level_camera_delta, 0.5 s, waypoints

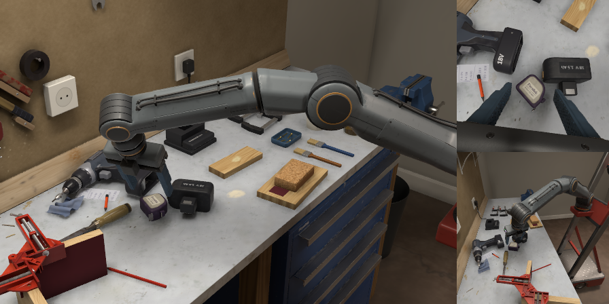R -170 779 1193, 15 89 44, 95 0 -31, 82. Camera 863, 1 50 87, 100 -2 0

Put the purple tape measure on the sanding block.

R501555515500500501500
